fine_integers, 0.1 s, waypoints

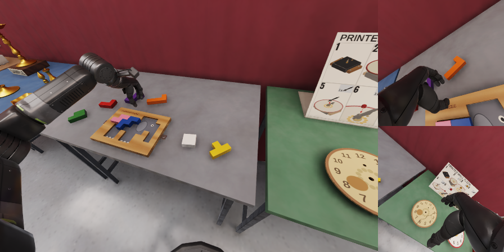R 367 -344 1093, 0 0 -100, 100 0 0, 96, tips 15 -12 123, 21 106 124, 4 106 125, -13 107 122, -28 104 102. L 624 427 828, -1 -2 -100, -98 -17 2, 40, tips 15 -19 124, 24 -74 125, 6 -75 125, -10 -40 66, -21 -39 59. Base. Head 17 33. Camera 204 27 1198, 63 25 -73, 29 -95 -7
36672,-34398,109313,-22169,-22214,19,9600,1493,-1204,12306,2112,10565,12424,394,10633,12532,-1255,10668,12163,-2816,10436,10223,62430,42675,82793,23895,-20067,-7,4012,1522,-1931,12416,2352,-7386,12518,606,-7500,12500,-982,-4004,6638,-2097,-3933,5924,0,0,0,3015,5803

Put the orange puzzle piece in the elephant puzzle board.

36606,-34445,109330,-22187,-22212,6,9600,1492,-1200,12307,2112,10562,12425,393,10631,12533,-1256,10666,12164,-2816,10434,10224,70164,38058,81652,25816,-17872,-43,3819,1487,-2051,12449,2352,-7290,12550,606,-7369,12491,-1023,-4006,6608,-2112,-3940,5905,3,-41,-2,2929,5742
